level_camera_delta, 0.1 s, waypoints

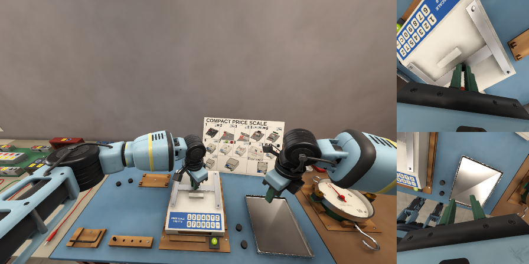R 248 417 255, 0 100 1, 88 0 48, 33. L -16 501 352, 0 100 -1, -60 0 80, 9. Base. Camera 602, 0 55 84, 100 0 0

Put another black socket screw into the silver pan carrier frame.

R501499501500500500499 L500500500500494500510 B500500500
